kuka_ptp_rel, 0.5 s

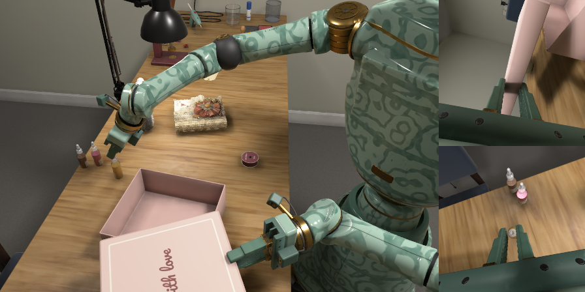R joints 78 47 -68 60 72 -86 -88, 662 -501 100, 32 -38 -87, -77 -63 -1, 16. L joints 69 17 -94 92 -11 -77 -147, 626 -18 145, 97 -24 -5, -5 0 -100, 24. Torso joints 261. Camera 867 258 746, -45 -61 -65, -80 60 -1

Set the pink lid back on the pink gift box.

R: PTP_REL {A1 -0.02, A2 -0.02, A3 0.01, A4 -0.19, A5 -0.04, A6 0.15, A7 -0.19}
R: GRIP(34.1)
L: GRIP(0.0)
